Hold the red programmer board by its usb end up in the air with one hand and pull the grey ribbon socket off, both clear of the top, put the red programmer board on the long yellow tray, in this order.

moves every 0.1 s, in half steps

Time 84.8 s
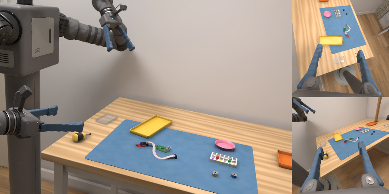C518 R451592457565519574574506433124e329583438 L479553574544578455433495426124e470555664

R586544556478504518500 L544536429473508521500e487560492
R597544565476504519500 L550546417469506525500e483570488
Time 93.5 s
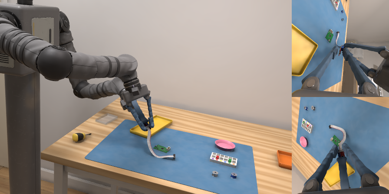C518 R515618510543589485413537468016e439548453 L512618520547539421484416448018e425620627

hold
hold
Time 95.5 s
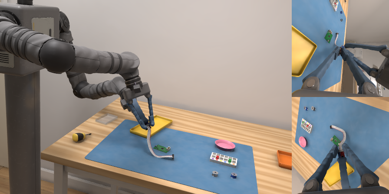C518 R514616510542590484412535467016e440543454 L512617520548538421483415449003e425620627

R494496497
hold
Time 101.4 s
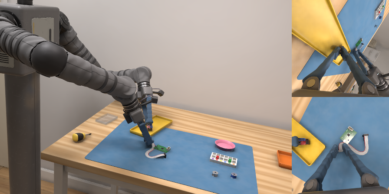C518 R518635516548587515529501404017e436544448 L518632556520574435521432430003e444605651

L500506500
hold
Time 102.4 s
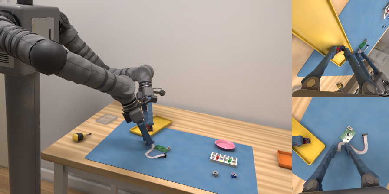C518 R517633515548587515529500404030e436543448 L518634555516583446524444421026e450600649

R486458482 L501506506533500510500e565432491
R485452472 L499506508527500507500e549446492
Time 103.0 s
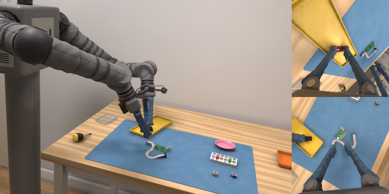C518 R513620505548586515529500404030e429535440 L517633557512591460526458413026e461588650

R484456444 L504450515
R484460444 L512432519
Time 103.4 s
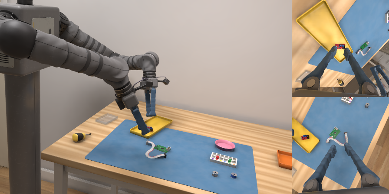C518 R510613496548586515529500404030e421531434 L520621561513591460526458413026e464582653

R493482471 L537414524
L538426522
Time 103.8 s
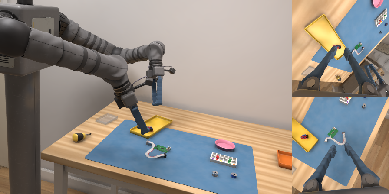C518 R510611493548587515529500404030e418530432 L525610564512591460526458413026e468574654

hold
hold
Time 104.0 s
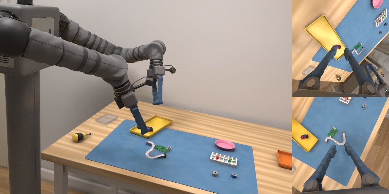C518 R510611493548587515529500404030e418530432 L526609565512591460526458413026e468573654

hold
hold
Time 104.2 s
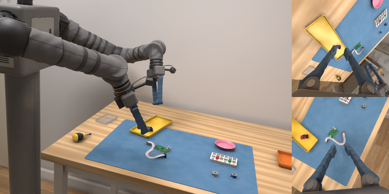C518 R510611493548587515529500404030e418530432 L526609565512591460526458413026e468573654

hold
hold
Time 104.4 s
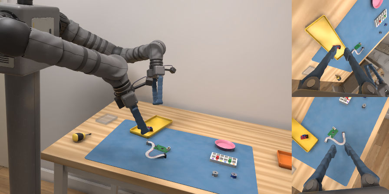C518 R510611493548587515529500404030e418530432 L526609565512591460526458413026e468573654

hold
hold
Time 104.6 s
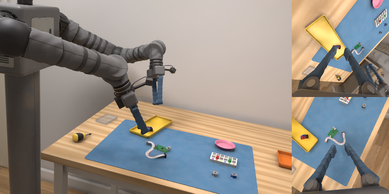C518 R510611493548587515529500404030e418530432 L526609565512591460526458413026e468573654

done
